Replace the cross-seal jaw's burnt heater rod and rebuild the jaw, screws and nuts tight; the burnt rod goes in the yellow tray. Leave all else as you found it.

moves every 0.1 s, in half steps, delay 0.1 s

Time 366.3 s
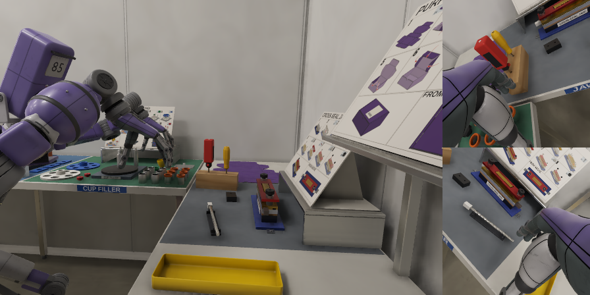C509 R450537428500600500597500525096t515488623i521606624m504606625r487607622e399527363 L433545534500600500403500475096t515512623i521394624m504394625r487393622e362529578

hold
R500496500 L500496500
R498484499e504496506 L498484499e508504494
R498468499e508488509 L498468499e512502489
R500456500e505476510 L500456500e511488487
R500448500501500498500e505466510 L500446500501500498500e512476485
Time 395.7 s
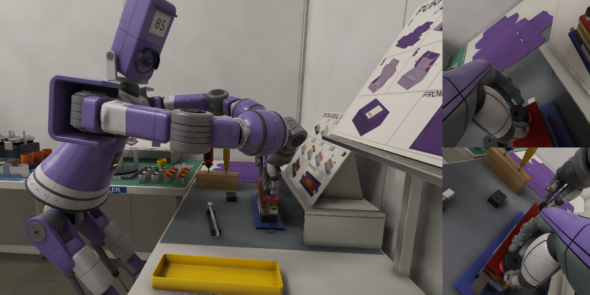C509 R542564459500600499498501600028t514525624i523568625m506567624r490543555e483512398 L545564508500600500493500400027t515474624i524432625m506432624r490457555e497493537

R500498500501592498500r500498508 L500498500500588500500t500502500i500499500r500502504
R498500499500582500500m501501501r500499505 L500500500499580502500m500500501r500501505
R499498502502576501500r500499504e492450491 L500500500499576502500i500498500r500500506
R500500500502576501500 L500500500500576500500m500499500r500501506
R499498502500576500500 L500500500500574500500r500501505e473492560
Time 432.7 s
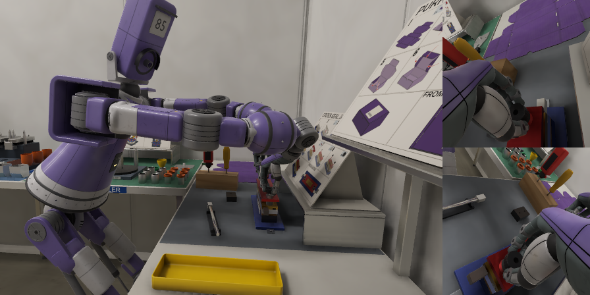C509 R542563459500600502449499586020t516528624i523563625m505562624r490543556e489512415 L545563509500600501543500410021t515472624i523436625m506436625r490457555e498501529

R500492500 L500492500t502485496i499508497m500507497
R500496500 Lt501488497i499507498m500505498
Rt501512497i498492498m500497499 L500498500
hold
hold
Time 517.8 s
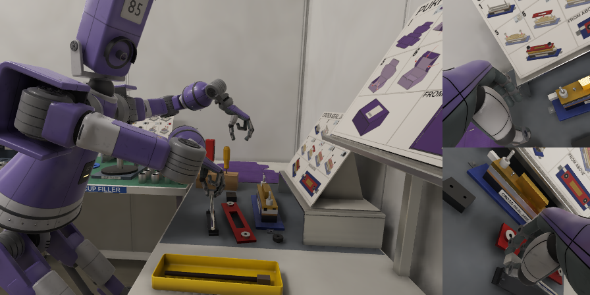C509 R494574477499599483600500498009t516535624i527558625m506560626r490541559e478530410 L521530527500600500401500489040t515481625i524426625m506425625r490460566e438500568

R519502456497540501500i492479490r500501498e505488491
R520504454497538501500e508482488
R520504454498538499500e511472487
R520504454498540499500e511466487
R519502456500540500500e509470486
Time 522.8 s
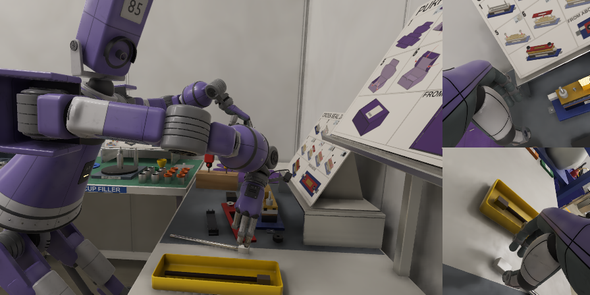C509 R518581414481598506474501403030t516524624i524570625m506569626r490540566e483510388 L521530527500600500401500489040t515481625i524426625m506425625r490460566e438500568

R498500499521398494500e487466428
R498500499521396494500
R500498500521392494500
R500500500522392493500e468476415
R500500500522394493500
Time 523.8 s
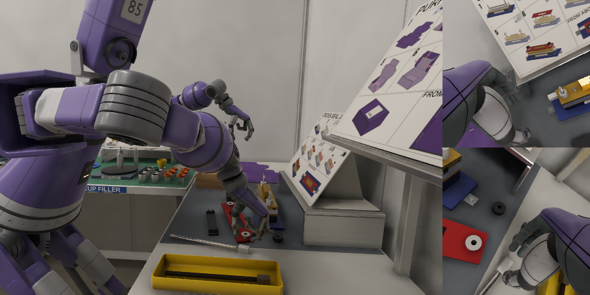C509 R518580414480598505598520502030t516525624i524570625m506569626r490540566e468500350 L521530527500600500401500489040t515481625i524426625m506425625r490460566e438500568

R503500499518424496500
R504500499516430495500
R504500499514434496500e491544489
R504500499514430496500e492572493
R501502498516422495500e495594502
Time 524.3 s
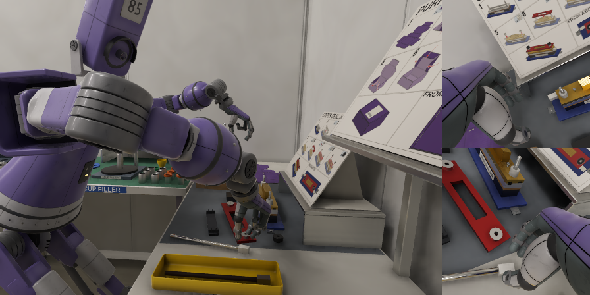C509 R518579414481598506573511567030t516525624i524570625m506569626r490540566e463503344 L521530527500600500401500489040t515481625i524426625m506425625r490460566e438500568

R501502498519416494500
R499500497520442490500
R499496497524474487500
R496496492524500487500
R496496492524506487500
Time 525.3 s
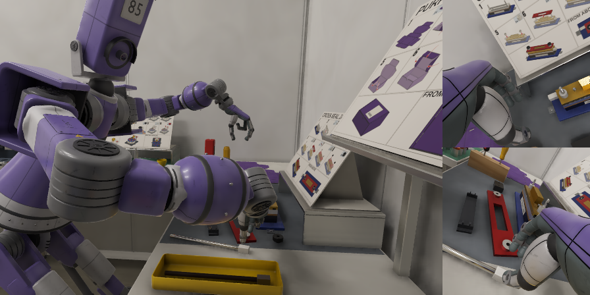C509 R518579414491597524531479593030t516525624i524569625m506569626r490540566e456523341 L521530527500600500401500489040t515481625i524426625m506425625r490460566e438500568

R501538503 L519526462500504500500i500501500
R501548503 L533544441500508500500
R504538501t499503500i500498500m500496499 L539552429500508500500
R500524500t499505500i500496500m500494499 L542556421500510500500
Ri500496500 L542558419500510500500
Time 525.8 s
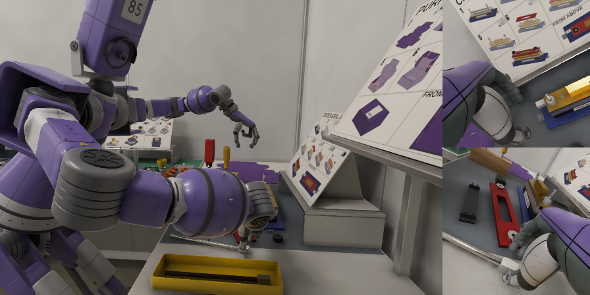C509 R518587414491597524531480593029t515525624i524569625m506569626r490540566e457527343 L527537516500600500400500493039t515480625i524427625m506426625r490460566e446502564

Rt500505500i500496500m500495500 L542558419501510498500e564512461
Rt500504500i500496500m500496500 L543560418501510498500
Rt500504500i500496500m500496500 L543558418501510498500
Rt500504500i500495500m500495500 L542560421500508500500
Rt500500499i500495500m500501500 L535554434498508499500
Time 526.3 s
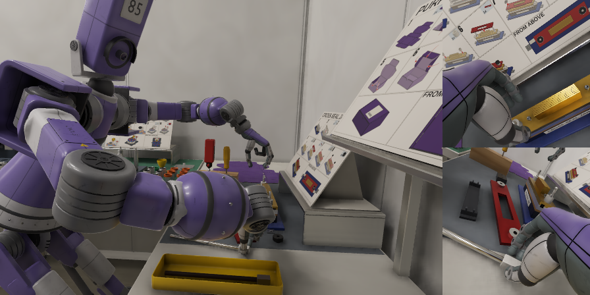C509 R518588414491597524531480593015t515532625i524563625m506561625r490540566e457527343 L538553495499600501400499502039t515480625i524427625m506426625r490460566e463506553

Ri500495500m500501500 L525550452
Rt501511497i499496499m500495498 L513550475
R500498500t503530489i498488495m499485494r500500497 L503550491501502498500e504514493
R500478500t506544476i496480490m499478488 L498550499
R501454503t507546473i496477489m499477487r500500497 L498542499t500497500i500502500m500502500
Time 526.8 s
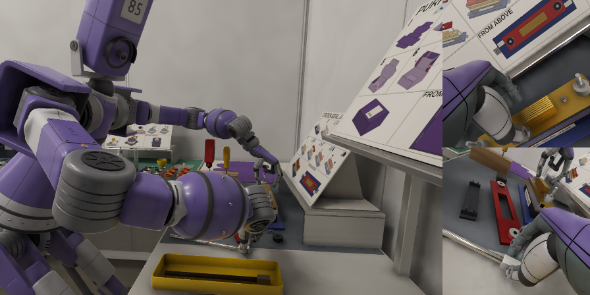C509 R518588414491597524531480593011t515534624i524560626m506560625r490540565e457527343 L543566484499600500400499506039t515480625i524427625m506426625r490460566e471512544

R502440505500506500500m499476486r500500497 L500528500t500495500i500504500m500504500
R503442510499514502500t507542475m500474485r500500497 Lt500495500m500504500
R505460516499524504500m500474484 L499500502t500495500i500504500m500504500
R509478524498532506500t505541475r500500497 Lt500495500i500504500m500504500
R509492529497536508500e507470498 Lt500495500i500504500m500504500
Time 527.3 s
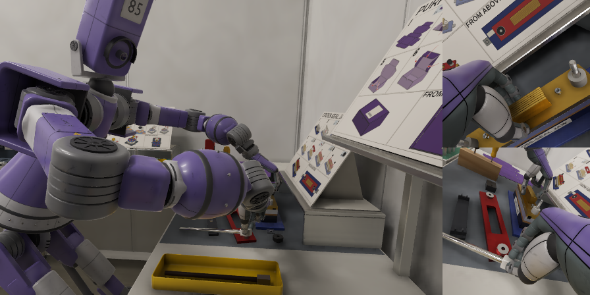C509 R519575416493597524540481590006t517537623i520557625m506561626r490540560e456521340 L543572484500600500400500507029t515475625i523431625m506431625r490460566e471514544

R509494530497540508500 L500500500t500495500i500504500m500504500
R509494530498540506500t503540475m499474484r500501498 Lt500496500i500504500m500504500
R507494530498538506500 Lt500495500i500499500m500499500
R507496530497538508500t505530480i499478490m500493498 Lt500492498i500504499m500504499
R509496529497540508500t499489506i504502501m501513510r500499509 Lt502474490i498513496m499513495r500500497
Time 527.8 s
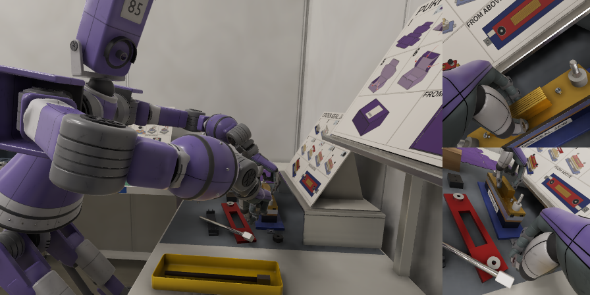C509 R522574423495597524569486571000t516551618i520557624m505541615r490541557e459513341 L543572484500600500400500507020t515469625i524434626m506434626r490460566e471514544

R509496529498540506500t499491506i503499501m501510510 Lt505460479i497522492m499521490
R509494529498540506500t499492506i501497501m501508508 Lt506456474i496525490m499523488r500500497
R509494529498540506500m501504504 Lt507456474i497525490m499524488r500500497
R509496522501530504500i500494500 Lr500500497
Rt498501499i499495498m500501500r500500499
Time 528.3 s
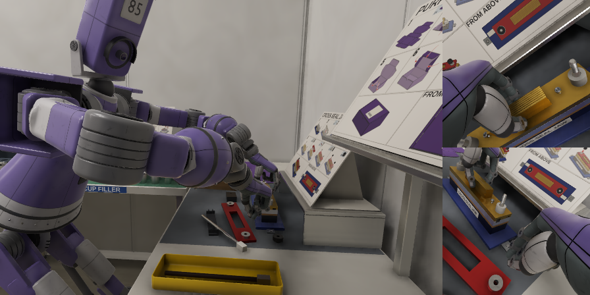C509 R524572430497597523588491547000t517546623i524557626m506548624r490540566e464513346 L543572484500600500400500507016t515466624i522435625m509436625r490460563e471514544

R502500501500504500500t498501499r500500497 Lt506456473r500500497
hold
Rr500500497
R499500497i499496499r500501498 L500500500500500500500r500499498
R491506484501494496500t498496501i499499500m501506502r500501500
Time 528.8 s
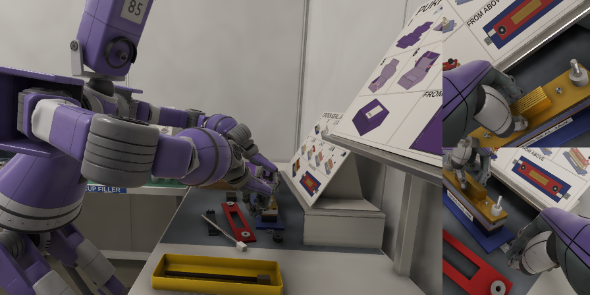C509 R525572432498597524592492538000t517547623i524555626m506547623r490540563e465514347 L543572484500600500400500506015t516466624i528436625m506436625r490459559e471514544

R482514466503490492500t498486501i500507500m501515502r500500502
R470522445504484489500t498478501i500513500m500519502r500499504 Li492525489r500499498
R463526435505480485500m500519501
R467524442505480487500m500510500
R475518456503486491500i499503499
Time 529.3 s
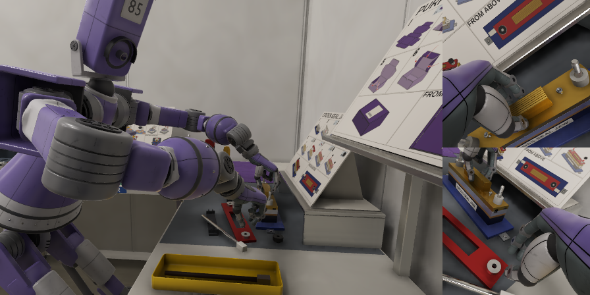C509 R519576422504597526587484547022t515529624i524566626m506565625r490540565e455516338 L543572484500600500400500506015t517467624i532438625m506437625r490458556e471514544

R488510475502492494500
Li488525489m499521489r500499500
hold
hold
Lt508454472i491526488m501522488
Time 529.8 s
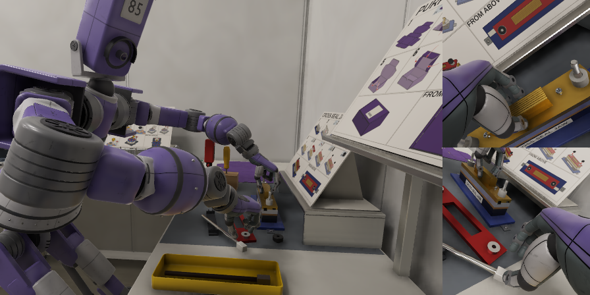C509 R516579416507596528582479553029t515525624i523569625m506569625r490540566e449516334 L543572484500600500400500506015t515467624i529437625m504437625r490457556e471514544

hold
hold
Lm497521490
R500502500
R502516501
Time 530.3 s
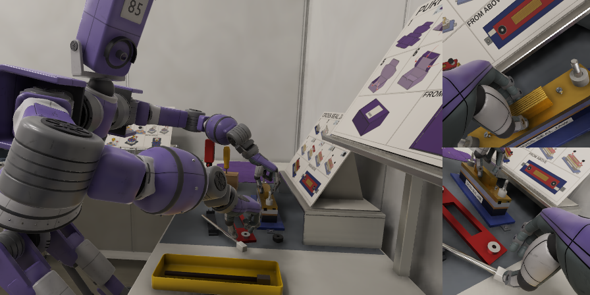C509 R516579416507596528582479553029t515524624i523569625m506569625r490540566e449515334 L543572484500600500400500506015t517467624i526437625m509437625r490457556e471514544

R503534503498502499500 L501500498
R501544503 Lt508455473m498522489
R500540500e504520508
R501526498e504508506
hold
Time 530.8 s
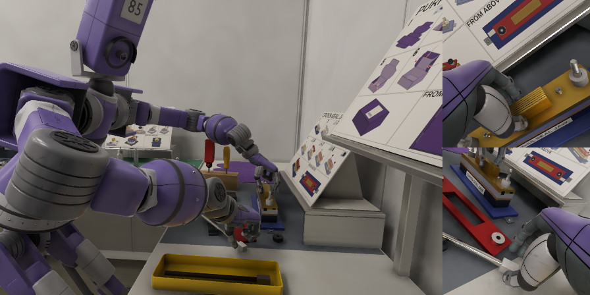C509 R516586417507596527583480552030t515524624i523569625m506569625r490540566e450520335 L543572484500600500400500506016t516467624i525437625m508436625r490457556e471514544

hold
Rt500502500i500499500m500498500
Rt500505500i500496500m500495500
hold
Rt500504500i500496500m500495500
Rt500504500i500496500m500495500
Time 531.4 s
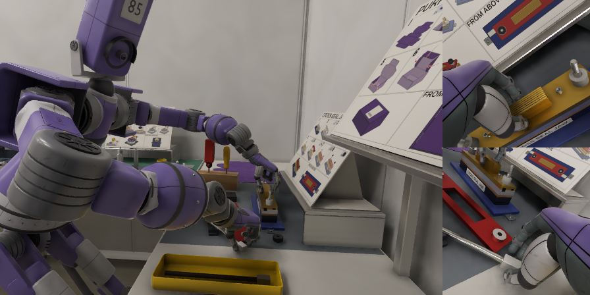C509 R516588417507596527583479552022t515528624i523566625m506565625r490540566e450520335 L543572484500600500400500506016t516467624i525437625m508436625r490457556e471514544

Ri500496500m500495500
Rt500503500i500496500m500495500
Rt499504500i500496500m500499500
Rt499499500i500496500m500501500
Ri500496500
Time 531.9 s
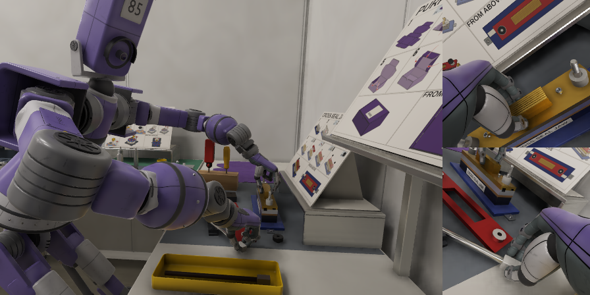C509 R516587417507596527583479552014t515532625i524560625m506561626r490540566e450520335 L543572484500600500400500506016t516467624i525437625m508436625r490457556e471514544

Rt501516495i499494498m499491497r500500499
Rt504535485i498486494m499483492r500500497
Rt507548472i496478489m498477487
Rt507545473r500500497
Rt507545473i495478489m498476486r500500497
hold
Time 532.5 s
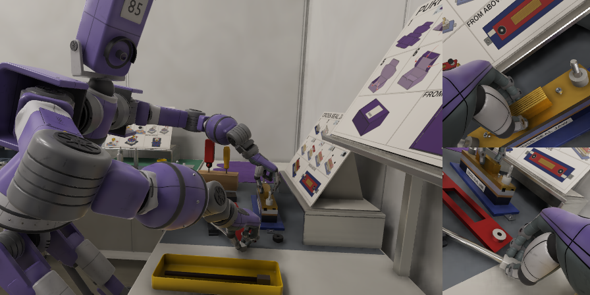C509 R516587417507596527583479552009t516535624i524558625m508559625r490540562e450520335 L543572484500600500400500506016t516467624i525437625m508436625r490457556e471514544

R500502500i495482491m497474485r500500497
hold
Ri492484492m498473484r500501497
hold
R501502498t509542474i492482491m498472483r500501498
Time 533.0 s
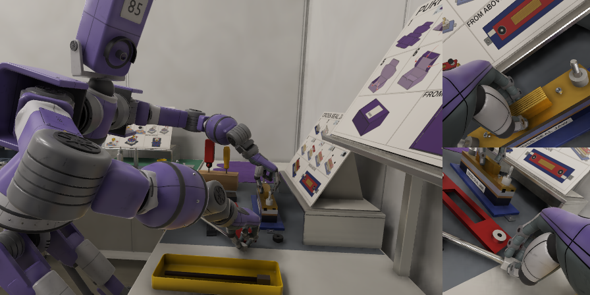C509 R516587417507596527583479552007t514537623i523556624m506561627r490541558e450520335 L543572484500600500400500506016t516467624i525437625m508436625r490457556e471514544

R501486498
R500464500t506540476i500480490m498471482r500501499
R501446503500502500500t504536477i494484492m498474485 Lt509455473
R504440508499506502500t503517489i495488495m500493497r499501499
R508442520498516506500t505517489i496486494r499501499
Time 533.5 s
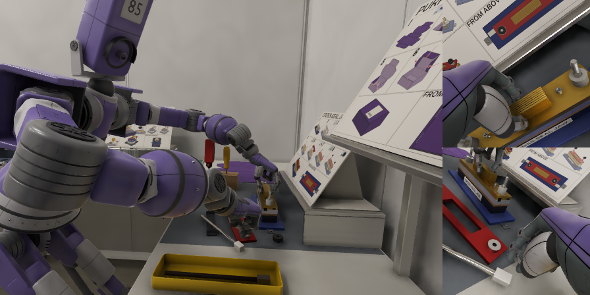C509 R517581417507596527583479552000t516560613i523549621m505540615r490542557e450517334 L543572484500600500400500506016t516467624i525437625m508436625r490457556e471514544

R514448532499526510500t499482511i501505504m501511510r500498510
R519458543498532512500t500484510i502503503 L499496497
R522470546498534512500t499484509i500500502 L499492497
R519484538499528508500t500496502i497493498m501502502r500500501e543498540 L501490498
R508494520t500497501i497492497r500500497e524494523 L501488498
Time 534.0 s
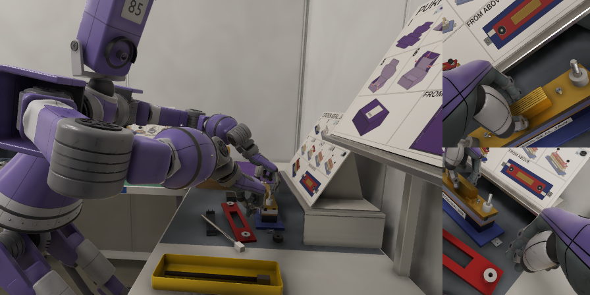C509 R521568426504597524595488530000t517558618i525554626m505543621r490540566e458515340 L543572484500600500400500506016t517467624i525437625m508436625r490457556e471514544

Rt498489504i499497499m500505503e506498506
R498500499500500500500t497487504i499498500m500507503r500500497 L498498499500500500500
Ri500499500r500500497
Rt497488503m500508503 L498498499
Rr500501498
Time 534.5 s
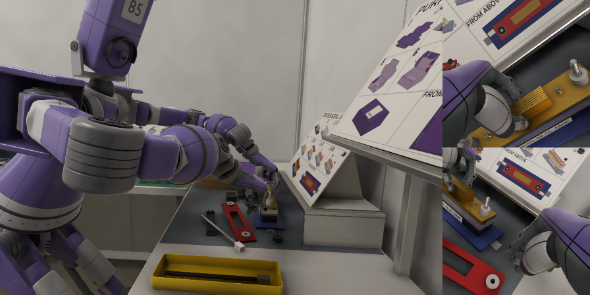C509 R522568427505597524596489526000t516556618i525553626m505542620r490540562e461515343 L543572484500600500400500507016t517467624i526436625m508436625r490457556e471514544

Rt497488503m500509504
R499500497i501501500r500501500
R494510487497492501500t496485504i502504501m499513505r500500501
R487524476492482504500t496476505i503512503m499523506r500500504
R481536464489474507500t495469505i502518504m499525506r500499505
R478542459487470506500t495473504i501516502m499524504r500499505
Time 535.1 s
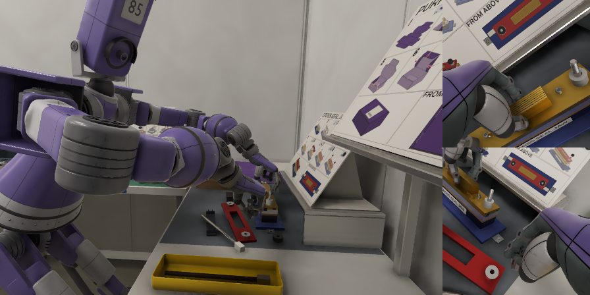C509 R520571424501598520594492534000t515543619i528559628m504555622r490541562e459514342 L543572484500600500400500507016t517467624i526437625m508436625r490457556e471514544

R479540461489472507500t499486501i499512501m501512501
R481534468490476505500t501495501i498505499
R488520479492484504500i498505499m501501500
Rt501500501i499504498m501499500
Rt501501501i499504498
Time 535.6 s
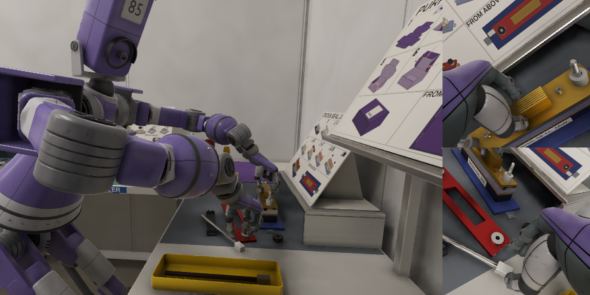C509 R515580416493599512585500553032t513523622i525569629m505571624r490540566e456513338 L543572484500600500400500507016t517467624i526437625m508436625r490457556e471514544

Rm501499501
R500500500t501501501i499499498
hold
Rt502501501i499497498m500499500
Rt501501501
R498502499
R497512501
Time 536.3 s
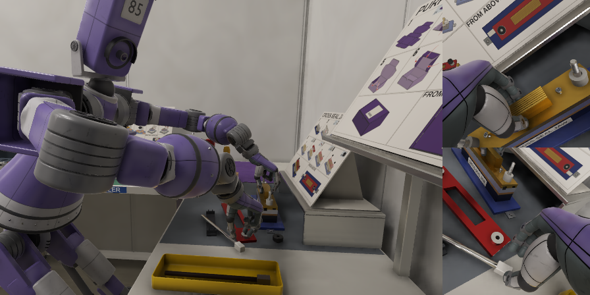C509 R515580416493599511585500553030t515524624i524569625m506570625r490540566e456513338 L543572484500600500400500507016t517467624i526437625m508436625r490457556e471514544

R499524504497502497500
R499532504e508512509
R497532503
R500528500
R498528499
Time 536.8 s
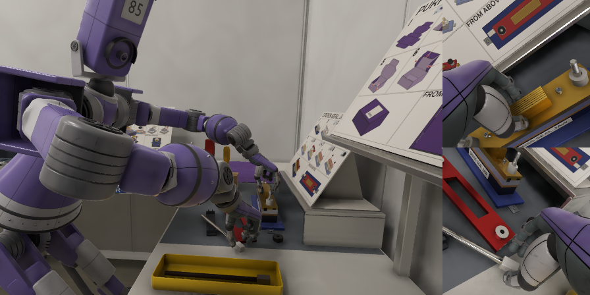C509 R515586417494599510585500552029t515525624i524569625m506569625r490540566e457515339 L543572484500600500400500507016t517467624i526437625m508436625r490457556e471514544

R498518499
hold
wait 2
R501500498t500502500i500498500m500498500
Rt500504500i500496500m500496500
Rt500504500
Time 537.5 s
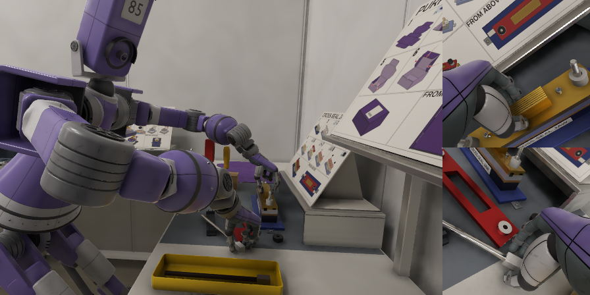C509 R515589417494599510585499552029t515525624i524569625m506569625r490540566e457517340 L543572484500600500400500507016t517467624i526437625m508436625r490457556e471514544

Rt500504500i500496500m500496500
Rt500504500i500496500m500496500
Rt500504500i500496500
Rt500504500i500496500m500496500
Rt500504500i500496500m500496501
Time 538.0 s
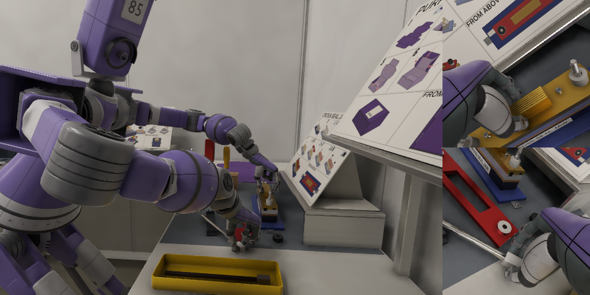C509 R515589417494599510585500552017t515530624i524563625m506563625r490540566e457517340 L543572484500600500400500507016t517467624i526437625m508436625r490457556e471514544

Rt500499500i500499500
Rt501508498i499496499m500498499
Rt503527489i498488495m500490494r500500498
Rt506542477i496480491m499482489r500500497
Rt507544473i496477489m499479488
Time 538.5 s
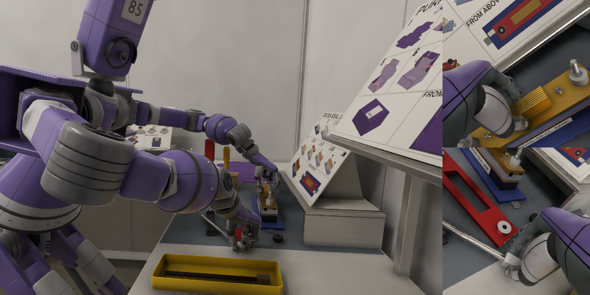C509 R515589417494599510585500552011t515534624i524560625m506560625r490540566e457517340 L543572484500600500400500507016t517467624i526437625m508436625r490457556e471514544

Ri496476489r500500497
Rt507542475r500500497
Rt506542475
Rm501479488r500500497
hold
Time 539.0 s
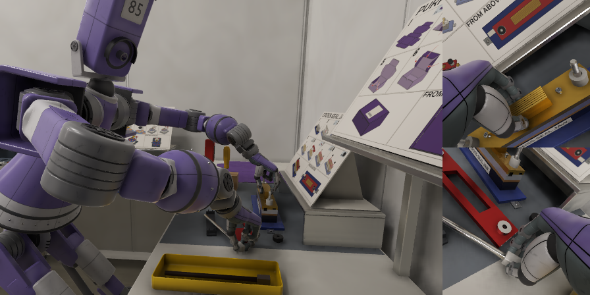C509 R515589417494599510585500552009t516536623i525560625m504560624r490540561e457517340 L543572484500600500400500507016t517467624i526437625m508436625r490457556e471514544

R498492499r500501497
R497484501
R500476500
R500474500r500501498
R500468500
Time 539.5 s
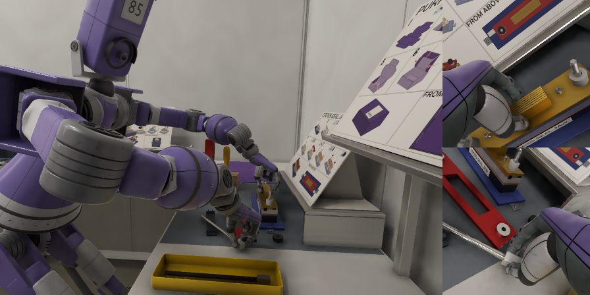C509 R515587417494599510585500552009t516535623i525560625m505560624r490541558e457516340 L543572484500600500400500507016t517467624i526437625m508436625r490457556e471514544

R500462500
R500460500i494476488r500502499
R498466499
R498476499
hold
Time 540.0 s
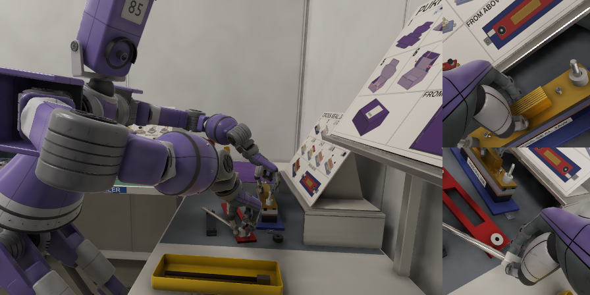C509 R515578417495599510585499552009t516536623i524560625m505560624r490543555e456512338 L543572484500600500400500507016t517467624i526437625m508436625r490457556e471514544

hold
hold
R509496518501512503500e518498517
R517494537502524501500e533502533 L499500497t509455472i494528487m497522488
R525490551502532501500
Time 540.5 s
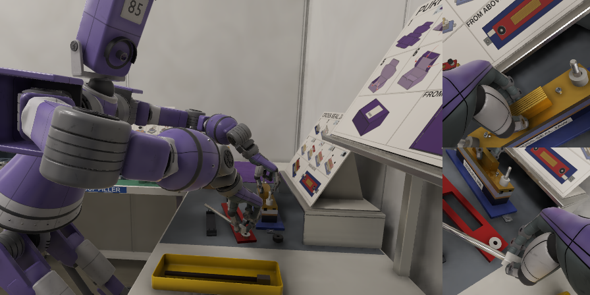C509 R516576419494599511588500547009t516536623i524560625m505560624r490544555e457512339 L543572484500600501400500507016t517467624i525437625m508436625r490457556e471514544

R524490553504536501500 L499498497
R526490553504536499500 L498494499
R526492553503536499500t504542475i495475488 L498490499t510455473i496527488
R526490553502536501500 L498482499
R524488553502536501500 L498474499
